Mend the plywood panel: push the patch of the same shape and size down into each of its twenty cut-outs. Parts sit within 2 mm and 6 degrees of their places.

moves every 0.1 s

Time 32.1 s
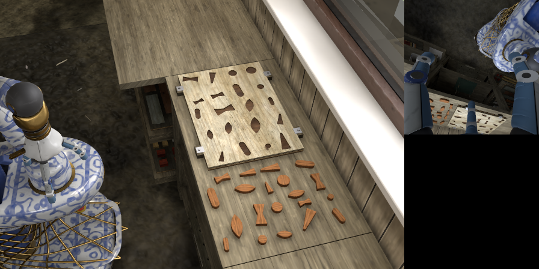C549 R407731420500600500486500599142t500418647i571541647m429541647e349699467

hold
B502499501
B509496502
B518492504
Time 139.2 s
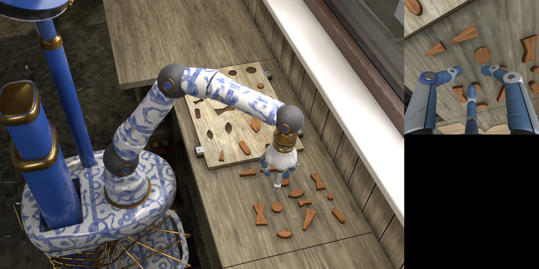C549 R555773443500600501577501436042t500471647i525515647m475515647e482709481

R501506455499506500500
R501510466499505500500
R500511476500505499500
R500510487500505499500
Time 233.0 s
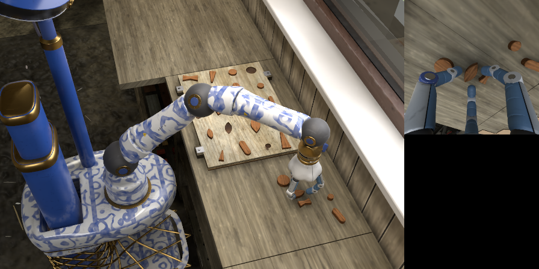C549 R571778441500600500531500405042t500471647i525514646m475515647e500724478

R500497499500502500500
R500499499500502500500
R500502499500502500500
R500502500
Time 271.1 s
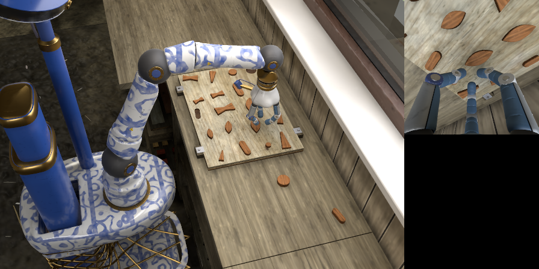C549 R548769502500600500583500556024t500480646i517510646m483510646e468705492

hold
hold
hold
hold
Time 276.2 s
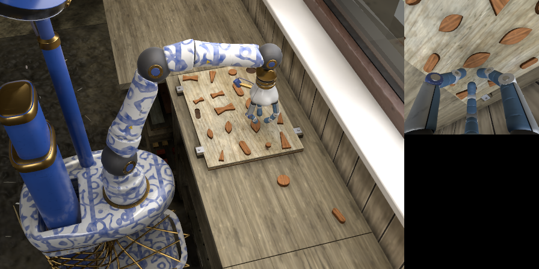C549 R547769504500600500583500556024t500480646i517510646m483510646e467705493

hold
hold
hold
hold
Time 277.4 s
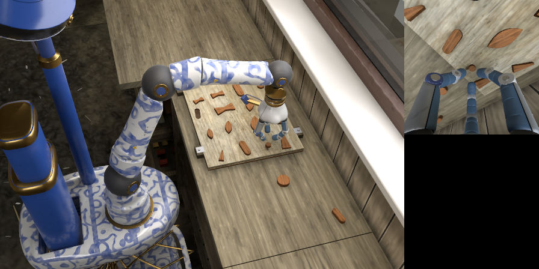C549 R552769486500600500583500556024t500480646i517510646m483510646e472705475

hold
hold
hold
hold
B500502500
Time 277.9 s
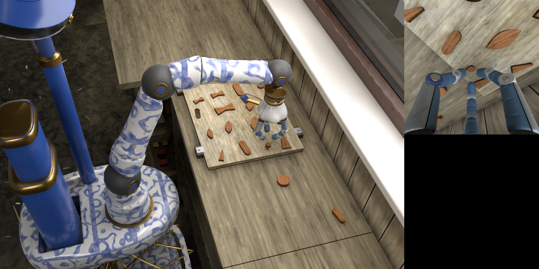C549 R552769487500600500583500556024t500480646i517510646m483510646e472705475

B500510500
B500523500
B500533499
B500536499
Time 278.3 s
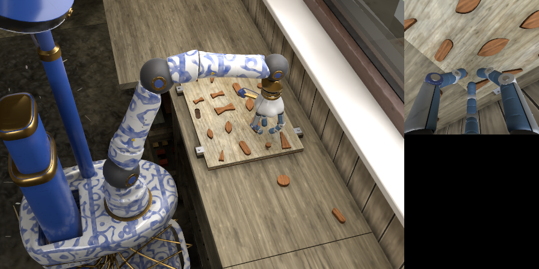C549 R550769495500600500583500556024t500480646i517510646m483510646e470705484

B500532499
B500522500
hold
hold
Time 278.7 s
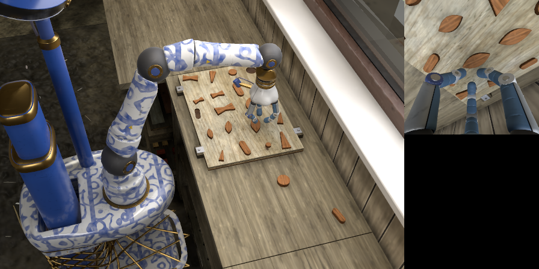C549 R547769505500600500583500556024t500480646i517510646m483510646e467705493

hold
hold
hold
hold
B500498500
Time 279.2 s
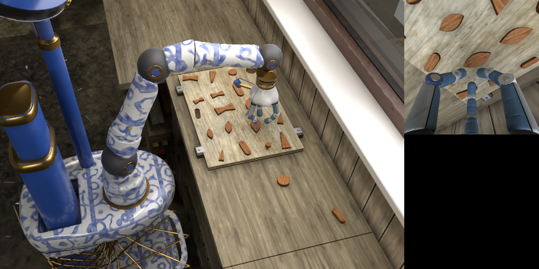C549 R547769504500600500583500556024t500480646i517510646m483510646e467705493

B500488500
B500474500
B500463500
B500460499
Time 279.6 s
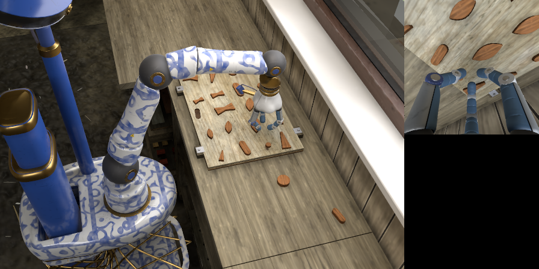C549 R550769494500600500583500556024t500480646i517510646m483510646e470705483

B500467499
B500482500
hold
hold
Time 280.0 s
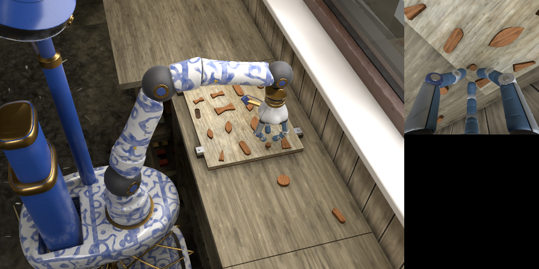C549 R553769485500600500583500556024t500480646i517510646m483510646e472705474

hold
hold
hold
B500501500
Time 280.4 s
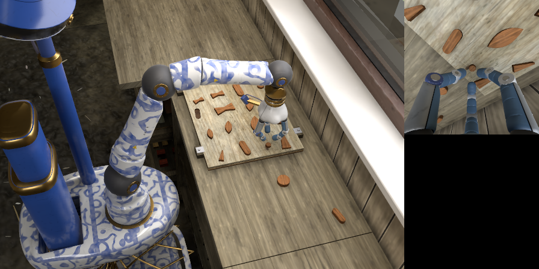C549 R552769486500600500583500556024t500480646i517510646m483510646e472705475

B500509500
B500522500
B500533500
B500537500
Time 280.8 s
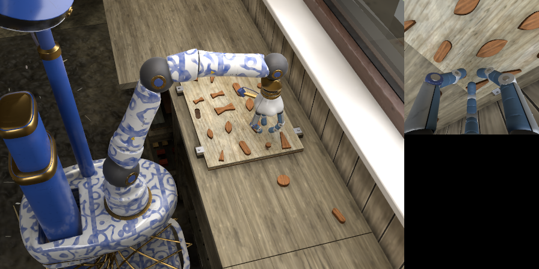C549 R550769494500600500583500556024t500480646i517510646m483510646e470705483

B500533500
B500524500
hold
hold
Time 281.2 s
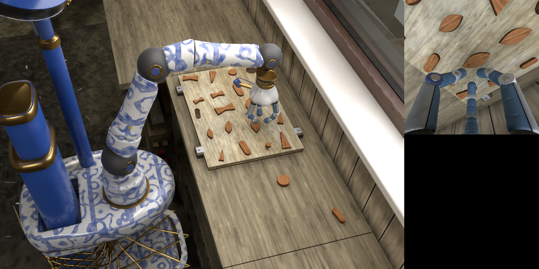C549 R547769504500600500583500556024t500480646i517510646m483510646e467705493

hold
hold
hold
hold
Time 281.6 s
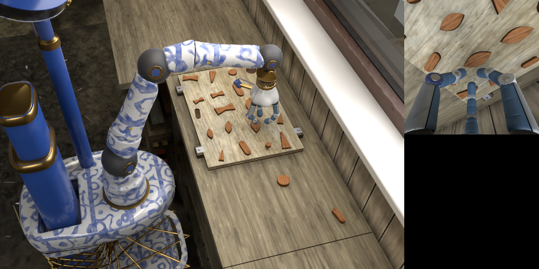C549 R548769503500600500583500556024t500480646i517510646m483510646e468705492

B500496500
B500484500
B500470500
B500461500
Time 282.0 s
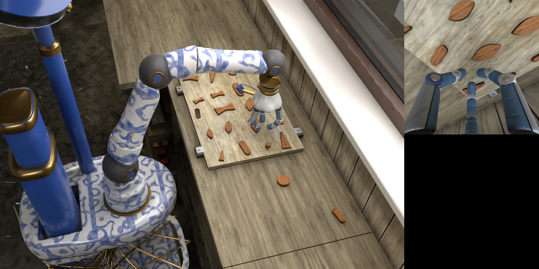C549 R550769495500600500583500556024t500480646i517510646m483510646e469705486

B500462500
B500472500
B500488500
hold
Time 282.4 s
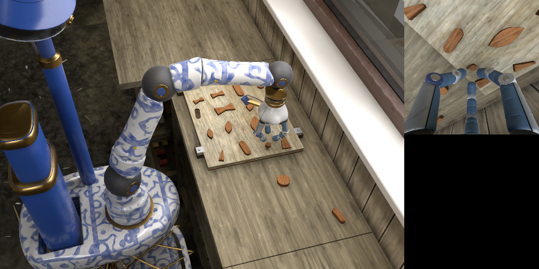C549 R552769485500600500583500556024t500480646i517510646m483510646e472705474

hold
B500502500
B500512500
B500525500
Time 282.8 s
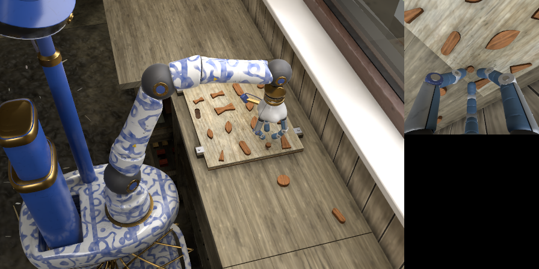C549 R552769487500600501583500556024t500480646i517510646m483510646e472705477

B500535500
B500537500
B500532500
B500521500
